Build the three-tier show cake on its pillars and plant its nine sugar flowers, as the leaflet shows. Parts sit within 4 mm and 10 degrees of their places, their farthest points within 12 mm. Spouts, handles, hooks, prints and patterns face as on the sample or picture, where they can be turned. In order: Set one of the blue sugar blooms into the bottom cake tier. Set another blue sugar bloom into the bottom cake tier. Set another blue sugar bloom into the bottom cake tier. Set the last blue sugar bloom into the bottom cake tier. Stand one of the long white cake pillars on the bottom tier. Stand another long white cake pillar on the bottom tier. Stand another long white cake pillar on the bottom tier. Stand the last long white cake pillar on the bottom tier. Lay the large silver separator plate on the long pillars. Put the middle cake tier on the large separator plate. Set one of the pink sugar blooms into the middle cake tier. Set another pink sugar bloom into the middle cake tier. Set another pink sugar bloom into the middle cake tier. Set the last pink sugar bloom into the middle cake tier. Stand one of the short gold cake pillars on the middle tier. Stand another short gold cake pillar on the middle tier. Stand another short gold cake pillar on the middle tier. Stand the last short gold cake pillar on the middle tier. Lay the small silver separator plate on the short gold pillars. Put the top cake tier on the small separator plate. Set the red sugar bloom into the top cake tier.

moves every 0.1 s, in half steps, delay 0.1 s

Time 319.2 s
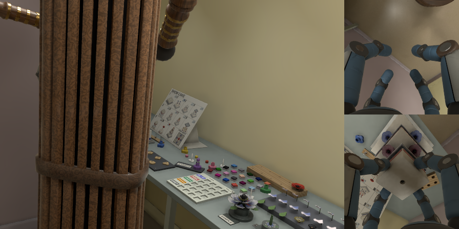C515 R455596756500600500444500583069t500457678i545500679m500546678r457500678e496525659 L368583681500600500557500418060t500540679i540500679m500460679r461500679e293485614

Rr530502488
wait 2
Rt500510497i484500495m500485495r516501495
R503500495t500501500i499500500m500499500r501500500
Rt500499500i501500500m500501500r499500500
Rt500498500i501500500m500501500r499500500
Rt500498500i502500500m500501500r499500500
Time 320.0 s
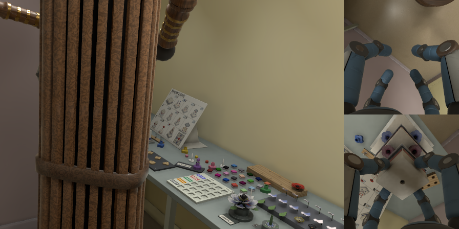C515 R455596756500600500444500583073t500455678i547500679m500548678r454500679e496525659 L368583681500600500557500418060t500540679i540500679m500460679r461500679e293485614

Rt500498500i502500500m500502500r498500500
Rt500494500i506500500m500507500r492500500
Rt500494500r491500499
Rt500495501m500504501r494500500
Rm500500501r498500500
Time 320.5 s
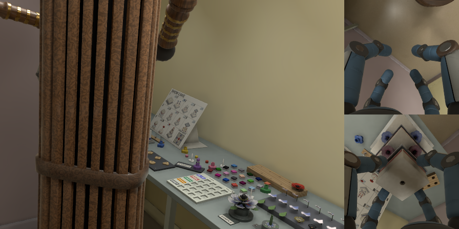C515 R455597756500600500444500583086t500449678i553500679m500554679r447500679e496525659 L368583681500600500557500418060t500540679i540500679m500460679r461500679e293485614

Rt500498500m500499500
Rr501500500
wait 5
R503496497
hold
hold
hold
